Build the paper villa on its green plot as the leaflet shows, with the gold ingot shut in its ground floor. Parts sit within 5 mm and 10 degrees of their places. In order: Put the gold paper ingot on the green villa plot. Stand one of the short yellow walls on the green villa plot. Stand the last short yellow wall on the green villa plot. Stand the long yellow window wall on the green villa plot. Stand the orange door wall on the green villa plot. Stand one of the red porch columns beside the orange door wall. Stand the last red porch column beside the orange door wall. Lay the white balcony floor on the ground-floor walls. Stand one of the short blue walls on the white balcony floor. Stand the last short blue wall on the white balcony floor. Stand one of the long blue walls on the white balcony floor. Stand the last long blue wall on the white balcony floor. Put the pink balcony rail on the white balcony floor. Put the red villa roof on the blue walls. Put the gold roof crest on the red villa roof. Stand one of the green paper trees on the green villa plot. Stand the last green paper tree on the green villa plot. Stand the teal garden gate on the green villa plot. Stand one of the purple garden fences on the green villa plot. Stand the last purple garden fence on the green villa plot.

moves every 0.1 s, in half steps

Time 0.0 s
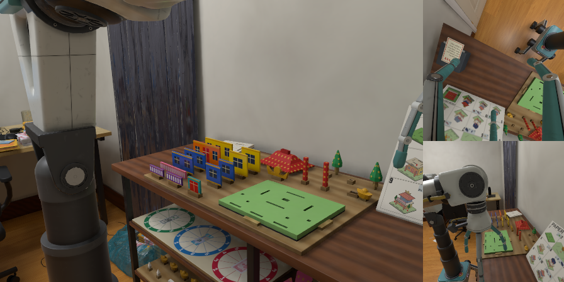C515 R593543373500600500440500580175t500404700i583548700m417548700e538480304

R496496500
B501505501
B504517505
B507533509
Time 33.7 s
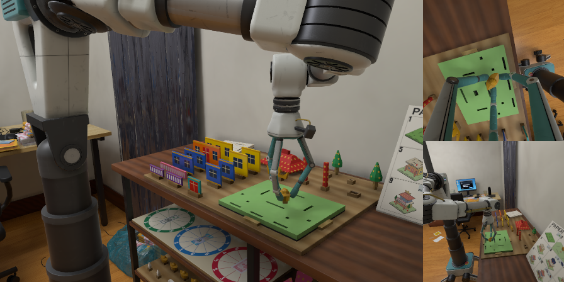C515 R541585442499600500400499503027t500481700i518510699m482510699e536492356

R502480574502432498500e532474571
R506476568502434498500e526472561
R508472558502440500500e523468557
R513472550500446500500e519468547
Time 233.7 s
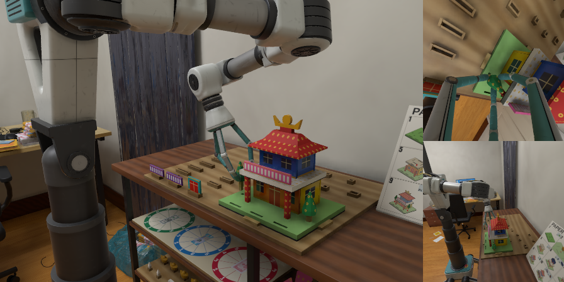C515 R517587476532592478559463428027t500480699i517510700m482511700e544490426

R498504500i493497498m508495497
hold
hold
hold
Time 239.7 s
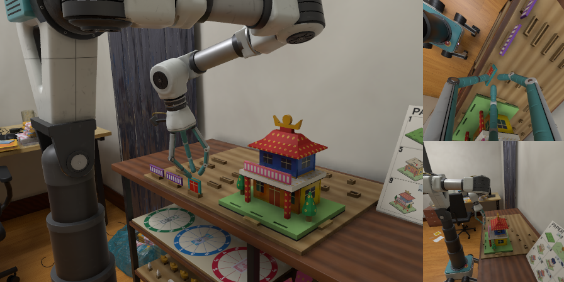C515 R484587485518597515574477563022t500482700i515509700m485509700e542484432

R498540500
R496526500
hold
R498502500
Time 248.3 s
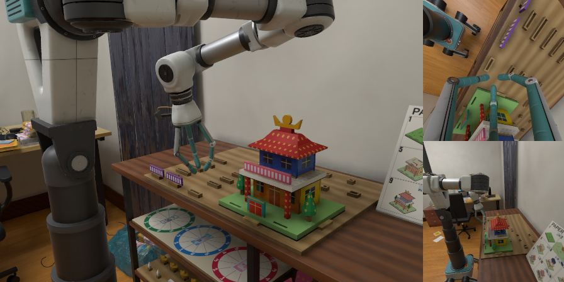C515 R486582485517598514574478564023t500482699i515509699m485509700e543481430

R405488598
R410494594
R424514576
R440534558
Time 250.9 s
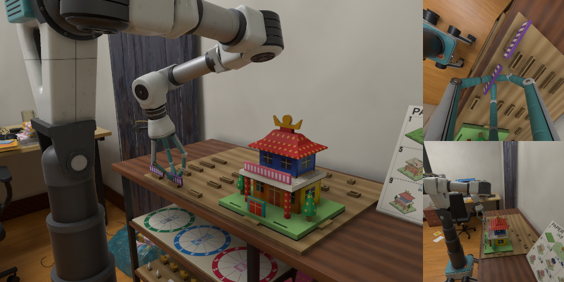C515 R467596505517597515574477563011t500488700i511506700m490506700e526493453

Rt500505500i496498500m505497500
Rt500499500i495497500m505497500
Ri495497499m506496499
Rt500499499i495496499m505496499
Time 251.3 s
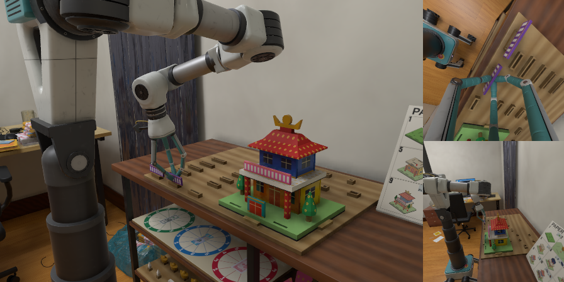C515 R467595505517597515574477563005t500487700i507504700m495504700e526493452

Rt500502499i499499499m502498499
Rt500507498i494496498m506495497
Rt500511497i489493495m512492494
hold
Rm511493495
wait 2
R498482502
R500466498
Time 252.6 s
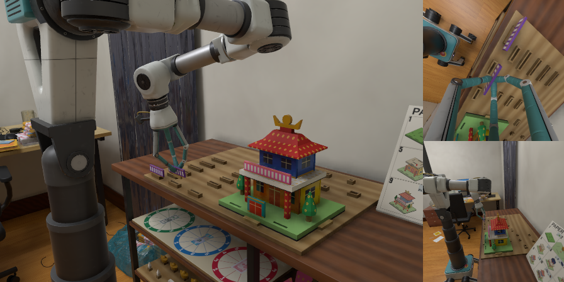C515 R471587501517597515574477563002t500489699i505503699m496503700e531487448

R583484396
R589488390
R589490388
R589488390
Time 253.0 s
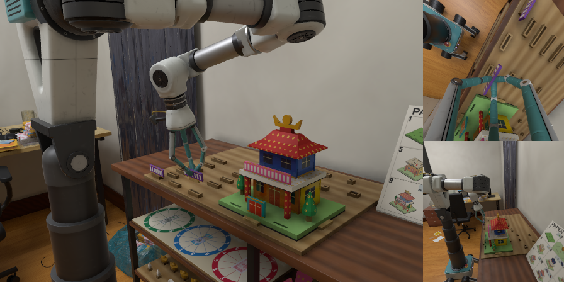C515 R486585483517597516574477563002t500489699i505503699m496503700e544483429

R587490390e552464353
R587488390
R587488390
R589488390
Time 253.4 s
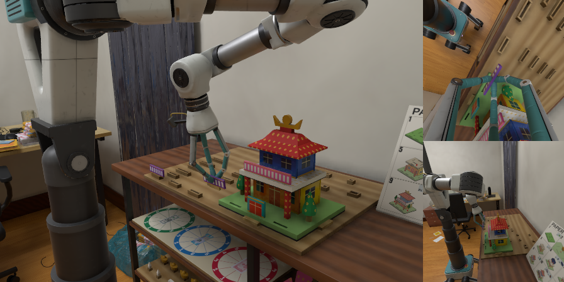C515 R501583465517597516574477563002t500489699i505503699m496503700e552477403

R587490388
R587490390
R587488390e471480299
R587490392e453498297
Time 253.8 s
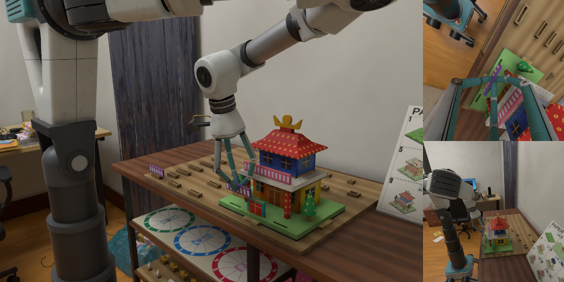C515 R516582446517597515574477563002t500489699i505503699m496503700e551473371

R585494398498500500500e437514302
R580502408
R568520432
R553534457e460528425
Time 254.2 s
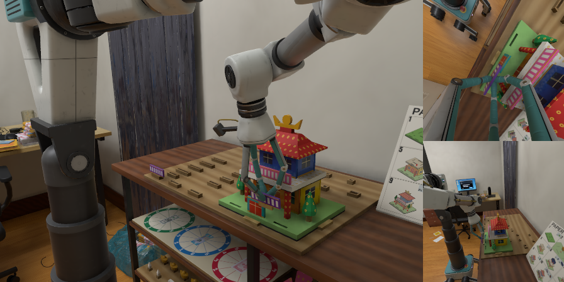C515 R530582430516597515574478564002t500489699i505503699m496503700e542475342

R534540483
R522536497
R510524502
R502514504
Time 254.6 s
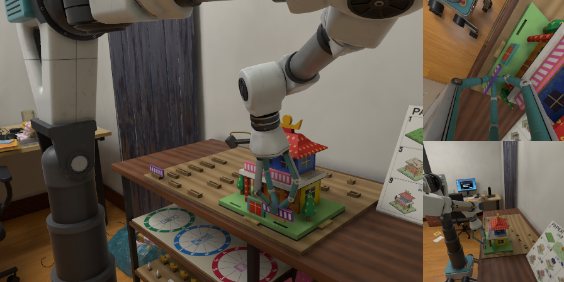C515 R535589428517598515574478564002t500489699i505503699m496503700e540478340

R498508502
hold
R498502500
hold
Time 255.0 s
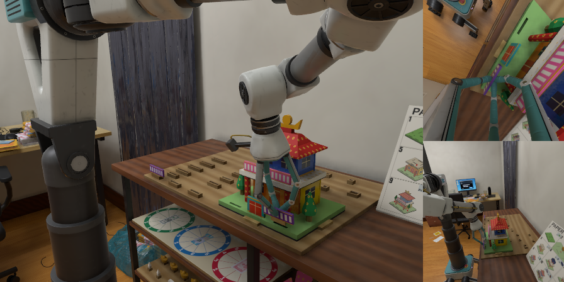C515 R535590428517597515574478564002t500489699i505503699m496503700e541479341

hold
hold
hold
R500500504498502504500
R504500506494504508500
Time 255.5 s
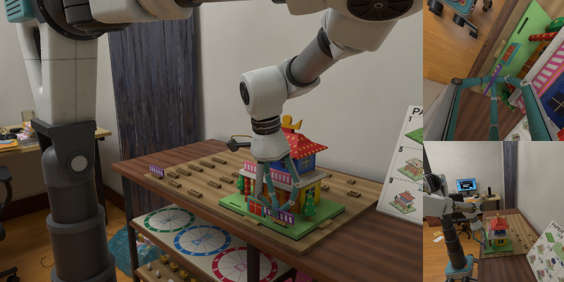C515 R535590428516598514574479563002t500489699i505503699m496503700e541479341

R508502510492504510500
R510502510492502510500
R506504508496502506500
R500506504
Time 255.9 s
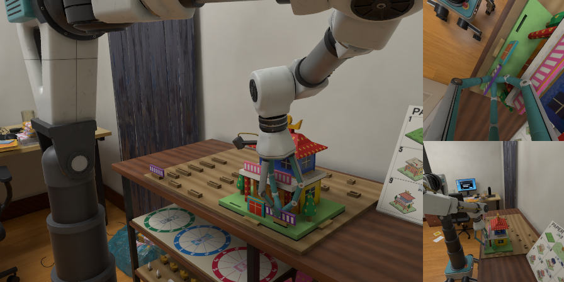C515 R537591430511599510576485563002t500489699i505503699m496503700e543479345

R498508502
R496510500
hold
hold
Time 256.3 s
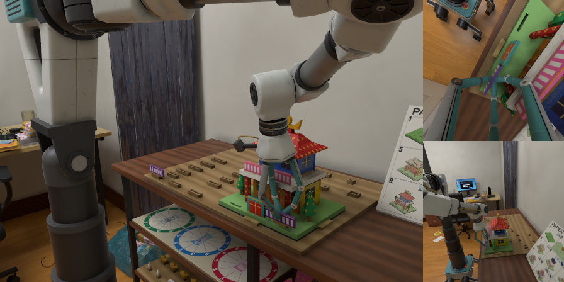C515 R537593430511599510576485563002t500489699i505503699m496503700e543479346

hold
hold
R498502500502500498500
R498508500502500496500
R496512500504500494500
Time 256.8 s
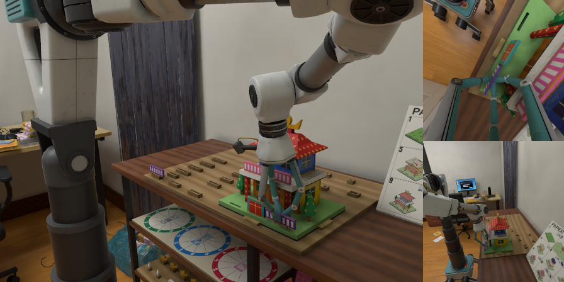C515 R537594429512599511576484563002t500489699i505503699m496503700e543479345

R496512502504500494500t500507498i493495497m508494497
Rt500502499i497498499m503498499
Rt500499500i501500500m499500500
Rt500498500i501500500m499500500
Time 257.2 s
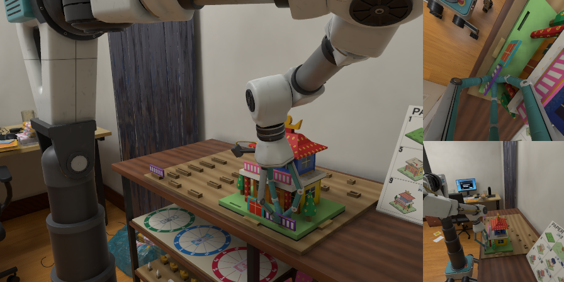C515 R537595430514598513576481562005t500488699i506504700m495504700e543480345

Rt500498500i502501500m498501500
Rt500498500i502501500m498501500
Rt500495500i506503500m493503500
Ri506503500m492504499
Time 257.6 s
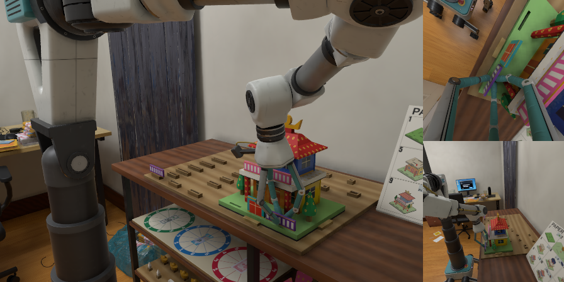C515 R537595430514598513576481562014t500483699i510506700m491506700e543480346

Rt500498500m494503499
Rt500502500m497501500
Rt500502500i501500500
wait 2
R494480496
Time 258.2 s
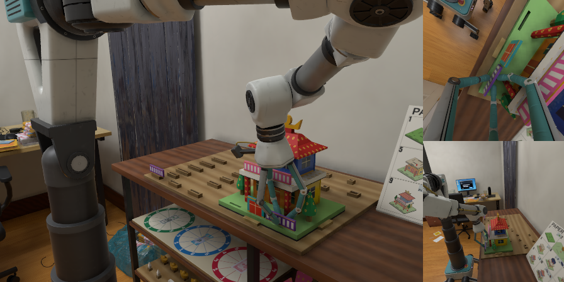C515 R537595430514598513576481562019t500484699i514508700m486508700e543480346

R488460492t500498500i502501500m499500500
R478428489
R466406495t500499500i501501500
R445406519
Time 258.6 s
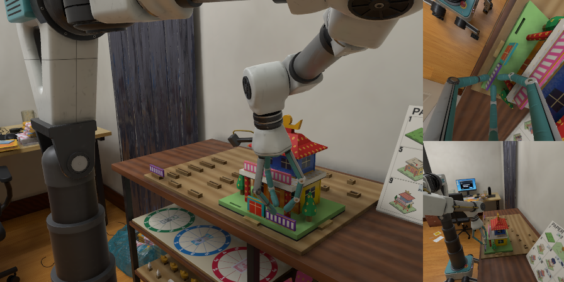C515 R535586428514598513576481562022t500482700i515509700m485508700e540478340

R425422548500498498500e527476547
R410454578e553478609
R407480600e564486652
R405500608e557498676
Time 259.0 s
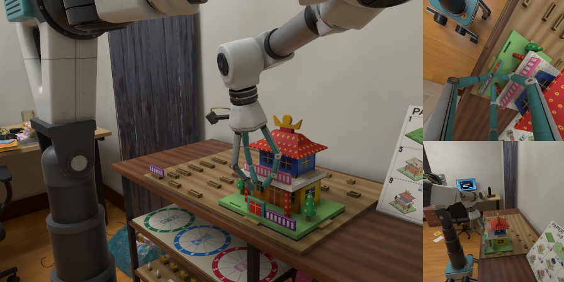C515 R522577439515598513575480563022t500483699i515509700m485508700e547474355

R403508610e543510683
R403508610502500500500e525516681
R403508610e507522680
R405508610502500498500e495522676
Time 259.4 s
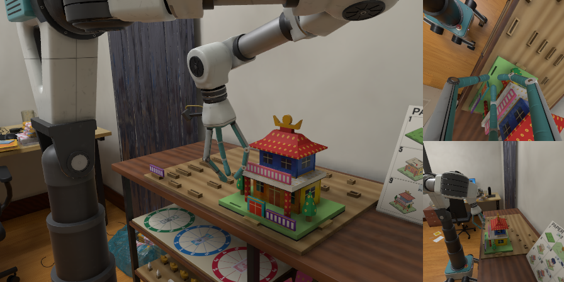C515 R507578457515598513575480563022t500483699i515509700m485508700e553476388

R405508610
R403508610
R403506610502498500500
R405508610
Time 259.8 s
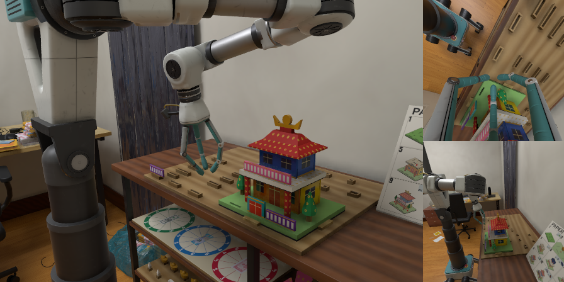C515 R491580475516598513575479563022t500483699i515509700m485508700e548481418

R405508610
R405508608
R405508608502500498500
R405508610
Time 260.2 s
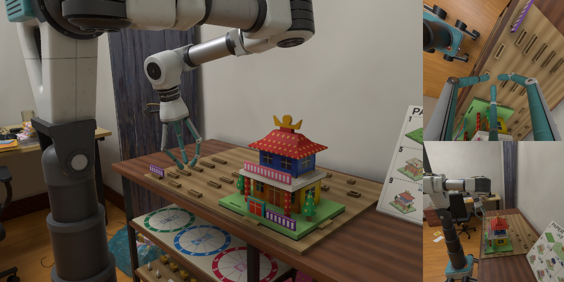C515 R476581493516598513575479563022t500483699i515509700m485508700e537486440

R405508610
R405508610502498500500
R405508608502498500500
R411510602
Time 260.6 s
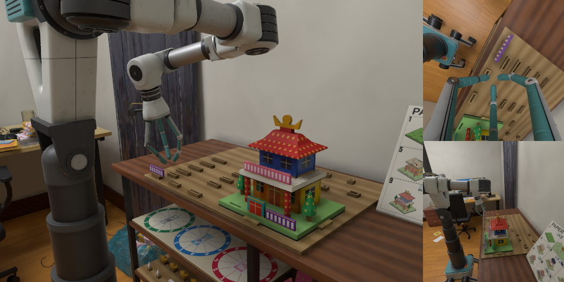C515 R461583512517598514574478563022t500483699i515509700m485508700e522490457

R420516592
R442524567
R465528539
R486524516
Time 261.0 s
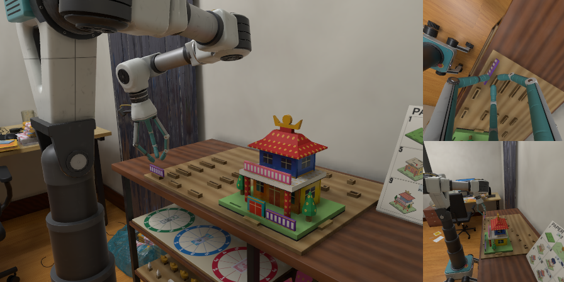C515 R450587524517598514574478563022t500483699i515509700m485508700e510493467

R494516504
R498508500
hold
hold
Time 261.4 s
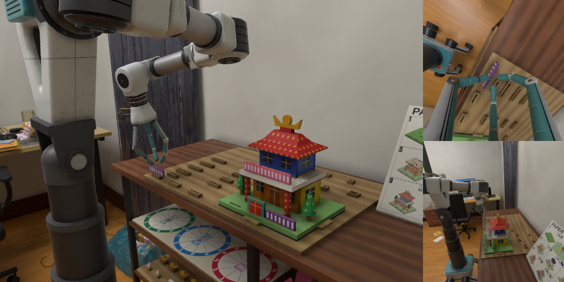C515 R450589525517598514574478563022t500483699i515509700m485508700e509495467

hold
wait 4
R500500498
hold
hold
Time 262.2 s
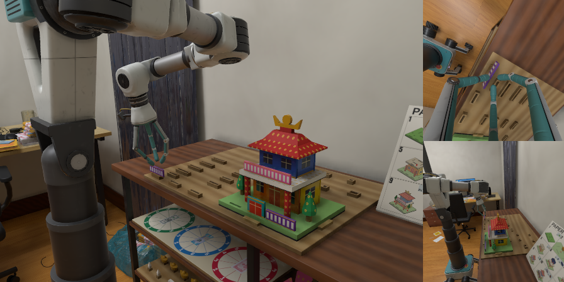C515 R450589525517598514574478563022t500483699i515509700m485508700e509495467

hold
hold
R498512500502500498500
R500524498
R500534498
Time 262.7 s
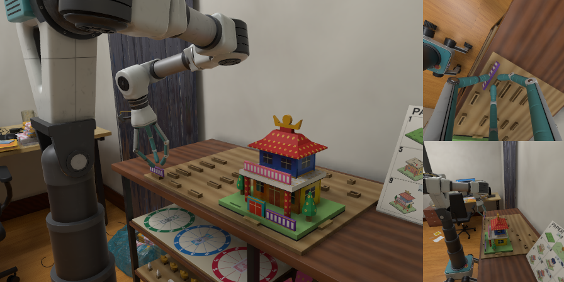C515 R450592525517597515574477563022t500483699i515509700m485508700e509495467

R498534498
R498524500
hold
R498502500
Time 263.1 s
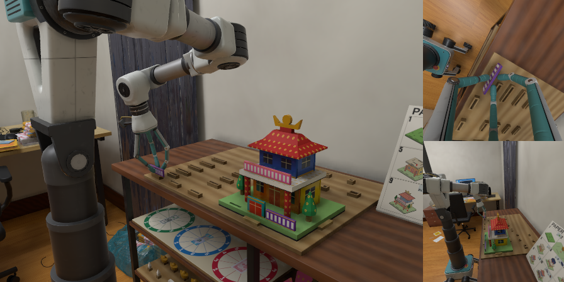C515 R451596525517597515574477563022t500483699i515509700m485508700e508498467

Rt500503500i497498500m503498500
Rt500505500i495497500m505497500
Rt500505500m505497500
Rt500505500i495497500m505497500
Rt500505500i495497500m505497500
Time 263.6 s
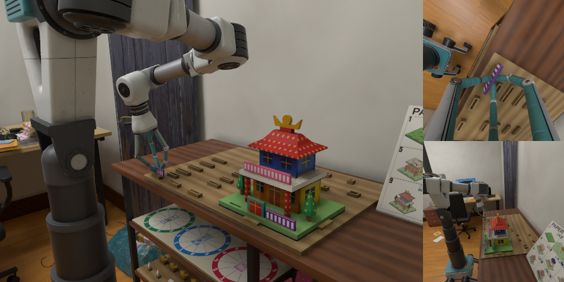C515 R451596525517597515574477563011t500488700i510506700m490506700e508498467

Rt500501500m506497500
Rt500499499i495497499m506496499
Ri495496499m505496499
Rt500504499i497498499m504497498
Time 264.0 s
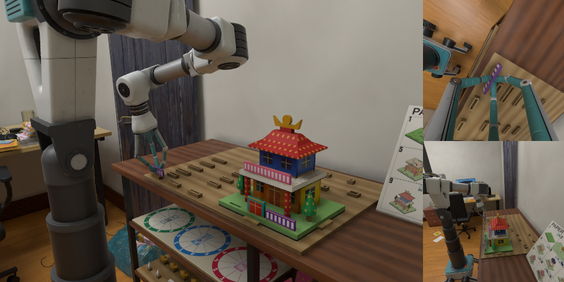C515 R451596525517597515574477563005t500486700i506504700m495503700e508498467

Rt500510498i493496497m508495496
Rt500512497i490494495m511493494
hold
hold
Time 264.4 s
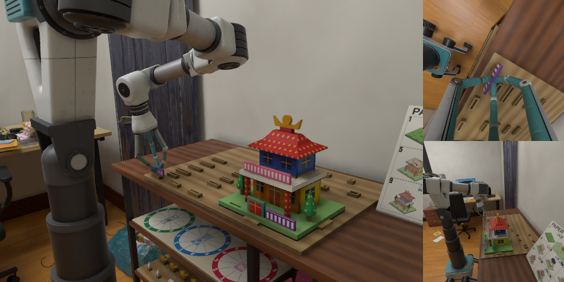C515 R450596525517597515574477563002t500489700i505504699m496503700e508498467

R498482500
R500466498
R510450484
R527446467
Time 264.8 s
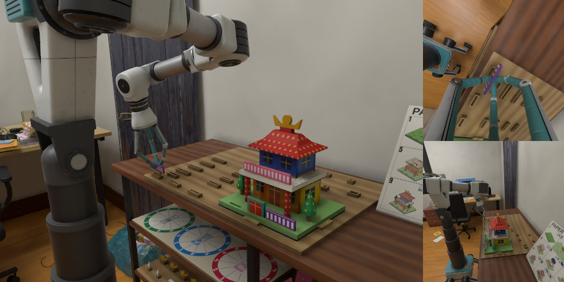C515 R451591524517597515574477563002t500489700i505503699m496503699e510496466

R550456435
R572470412
R585482394
R591486388
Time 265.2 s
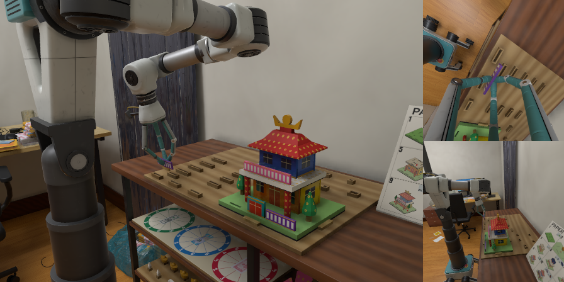C515 R461586512517597516574477563002t500489700i505503699m496503699e522490457

R589488388
R589488388
R589488390
R589488390
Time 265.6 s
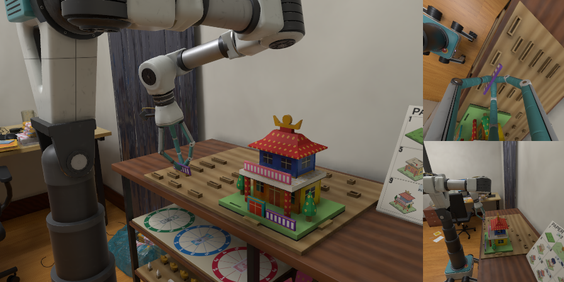C515 R477584493517597516574477563002t500489700i505503699m496503699e537486440

R589488390
R587488390
R589488390
R587488390
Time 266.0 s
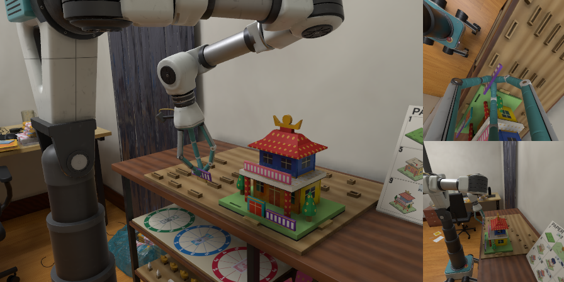C515 R492582475517597516574477563002t500489700i505503699m496503699e548481417

R585494396
R580502406
R568518430
R553534455
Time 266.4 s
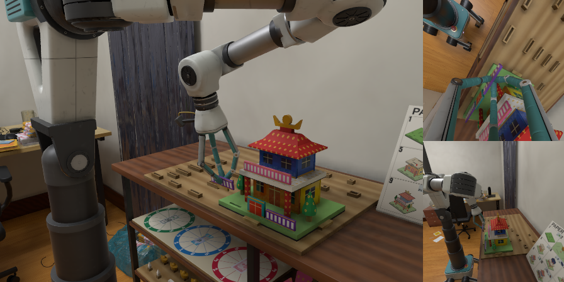C515 R506583459517597516574477563002t500489700i505503699m496503699e553478392

R535540481
R522536497
R510524504
R504514504
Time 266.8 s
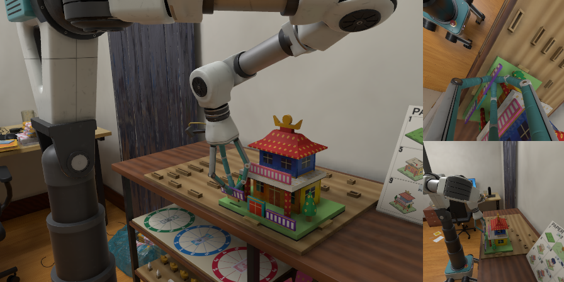C515 R511589457517597515574477563002t500489700i505503699m496503699e553480387

R498508502
R498504500
R496502500
hold
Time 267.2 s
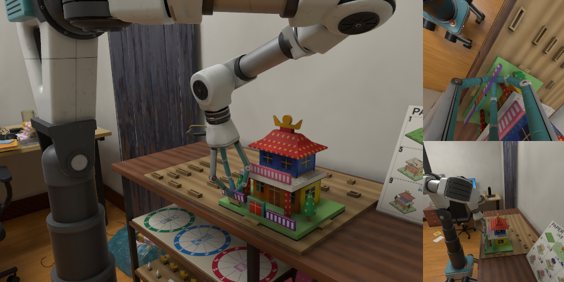C515 R511590457517597515574477563002t500489700i505503699m496503699e553481387

hold
hold
hold
R500500502496500504500
R504502504494500506500
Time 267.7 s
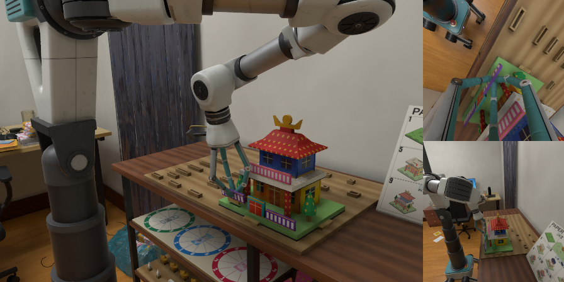C515 R511590457516598514574478564002t500489700i505503699m496503699e553481387

R506502506492500510500
R506502506494500510500
R504500506494500510500
R504502504496500508500
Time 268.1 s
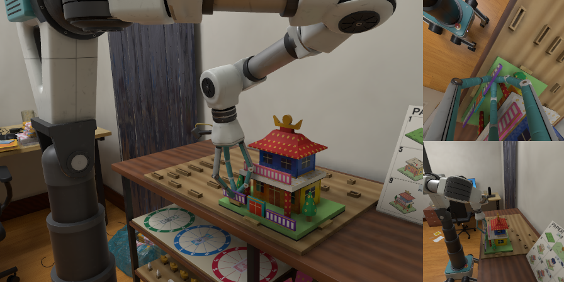C515 R512591458511599510575485564002t500489700i505503699m496503699e553480387

R502504504
R500506502
R498508500
R496510500
